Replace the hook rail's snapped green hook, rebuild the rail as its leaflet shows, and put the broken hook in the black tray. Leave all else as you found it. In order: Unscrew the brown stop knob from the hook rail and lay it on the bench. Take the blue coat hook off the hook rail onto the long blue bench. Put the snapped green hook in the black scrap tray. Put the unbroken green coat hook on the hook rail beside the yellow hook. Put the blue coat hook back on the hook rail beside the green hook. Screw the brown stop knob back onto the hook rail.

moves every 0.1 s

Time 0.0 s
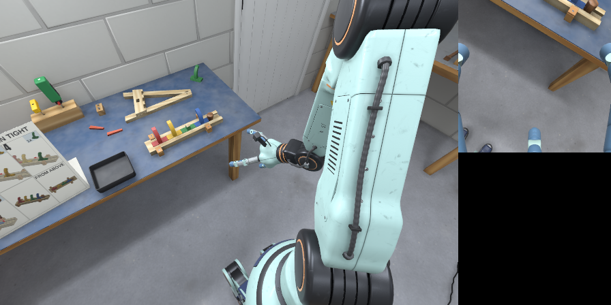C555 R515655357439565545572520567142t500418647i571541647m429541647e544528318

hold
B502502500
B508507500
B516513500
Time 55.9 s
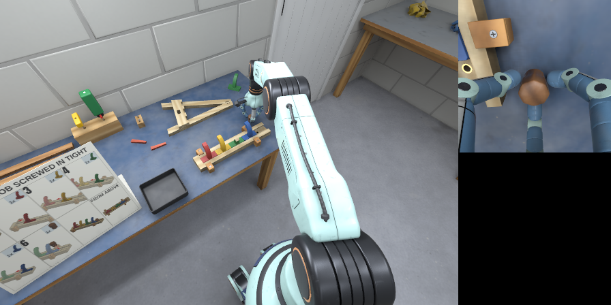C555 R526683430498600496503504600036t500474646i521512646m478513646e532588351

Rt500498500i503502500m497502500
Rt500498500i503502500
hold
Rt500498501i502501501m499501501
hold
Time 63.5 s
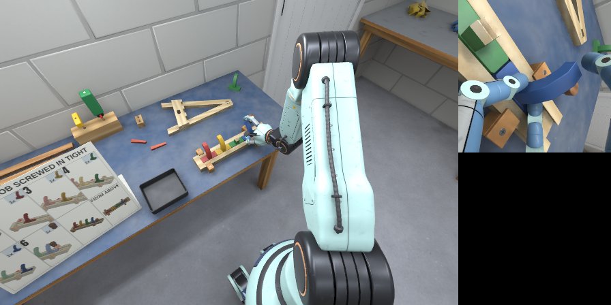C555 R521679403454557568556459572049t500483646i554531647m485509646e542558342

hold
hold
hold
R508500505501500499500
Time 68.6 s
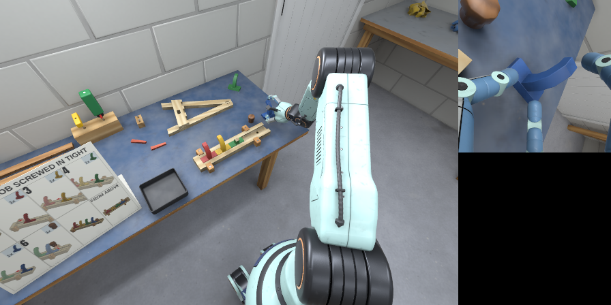C555 R549677433465560572567462564064t500471646i554531647m475514647e555567345

R486481456496501500500
R480484455496499500500
R476487456
R473489458498498499500
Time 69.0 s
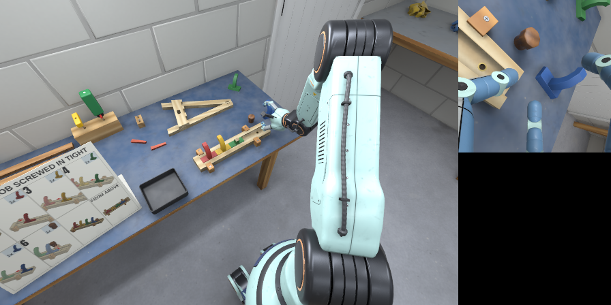C555 R540670413465563569567465565064t500471646i554531647m475514647e550551338

R470490459498497499500
R468491460499496499500
R467494461499495499500
R465496464499494499500
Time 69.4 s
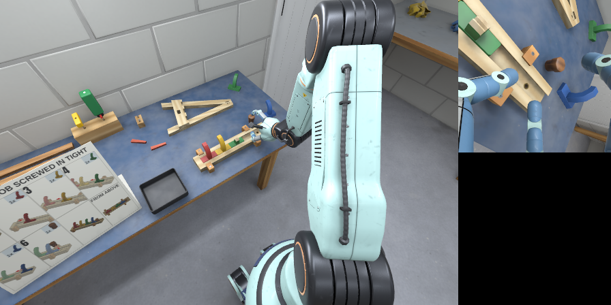C555 R526667396463565566562464570064t500471646i554531647m475514647e542542332

R463500468500493499500
R464503474501492499500
R472507487501494500500
R481509497501496500500
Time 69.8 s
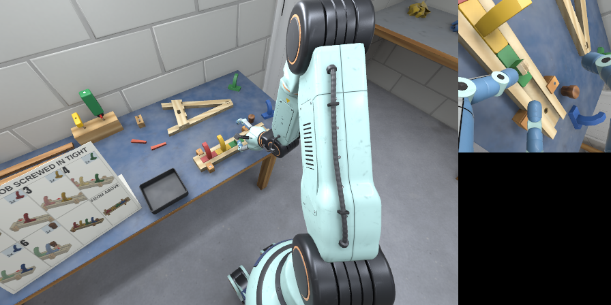C555 R512669387458565564555463575064t500471646i554531647m475514647e534541331

R490506501
hold
hold
hold
R497507505
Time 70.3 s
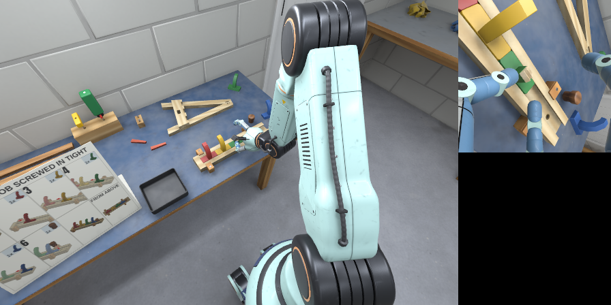C555 R510669387457564563554462575064t500471646i554531647m475514647e533543332

R493515510
R492518512500501500500
R492516511
R493513508500501500500
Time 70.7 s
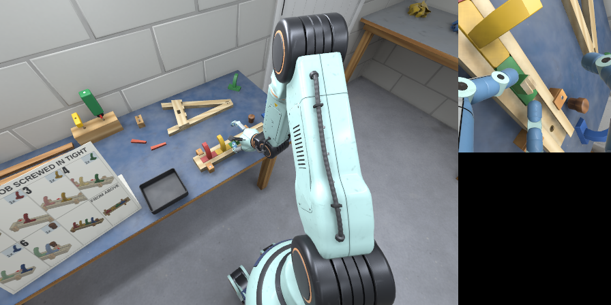C555 R507676392457564564555462575064t500471646i554531647m475514647e530550337

R496510506
R498505504
R499502501
hold
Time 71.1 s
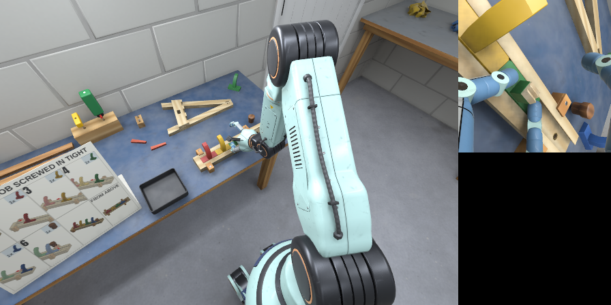C555 R505679394458564564555462574064t500471646i554531647m475514647e529553338

hold
Rt500508500m508495500
Rt500511500m510494500
hold
hold
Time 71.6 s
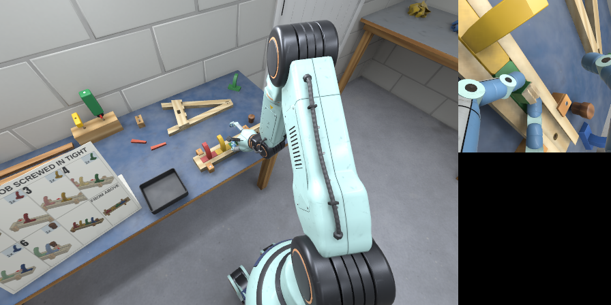C555 R505679394458564564555462574052t500481646i554531647m483510647e529553338

hold
Rt500503500m502499499
Rt500504501m503498499
Rt500505500m504498498
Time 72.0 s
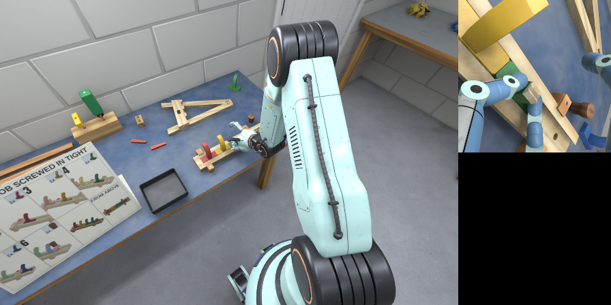C555 R505679394458564564555462574050t500483648i554531647m484509647e529553338

Rt500505500m504497498
Rt500505498m505496498
Rt500504497m505495497
hold
R502500501
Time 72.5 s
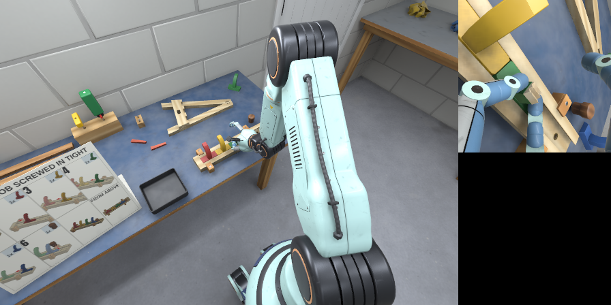C555 R506679394458564564555462574049t500483647i554531647m485509647e529553338

R509500506
R517500511501500499500
R524500515
R527500517501500499500
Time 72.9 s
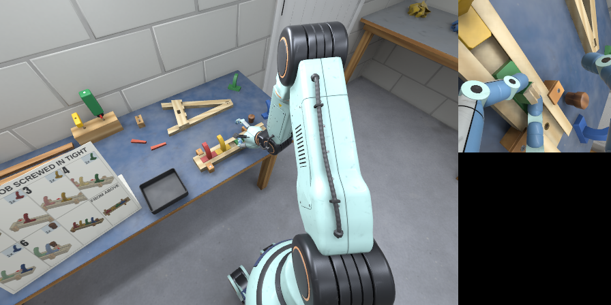C555 R514679399458564565555461574049t500483647i554531647m485509646e534553339

R528500518501500498500
R528500519
R528500519501500499500
R528499518501500498500
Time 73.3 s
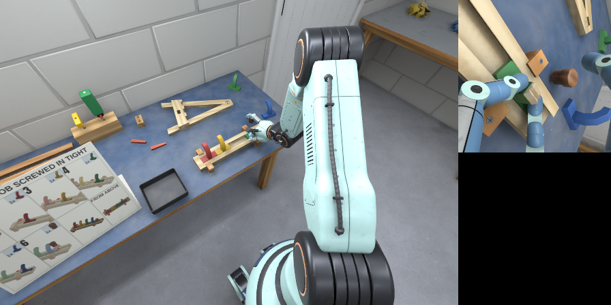C555 R526679407460564565554459574049t500483646i554531647m485509646e542555341

R526499516501500498500
R523500515501500498500
R521499514502500497500
R520499513502501496500
